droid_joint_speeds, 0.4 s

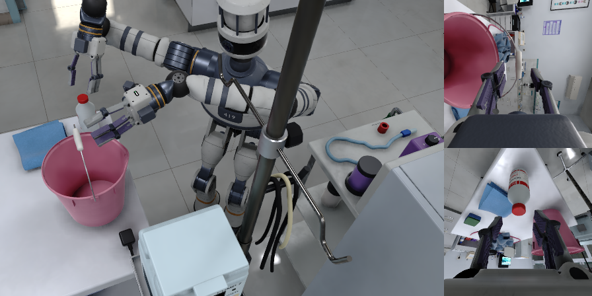R joints 156 83 97 113 -79 -111 32, 333 -396 1091, 53 0 -85, -1 100 -1, 60. L joints 145 -2 85 74 -125 -45 162, 539 -200 1200, 82 -54 -17, 13 -12 98, 50. Torso joints 402. Camera 1047 254 1966, -60 -16 -78, -37 93 8

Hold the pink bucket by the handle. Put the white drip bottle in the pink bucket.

[-0.16, 0.20, -0.16, 0.24, -0.13, 0.30, 0.00, 0.58, -0.15, -0.36, -0.06, -0.74, 0.21, 0.27, -0.40, 0.70, 0.000]
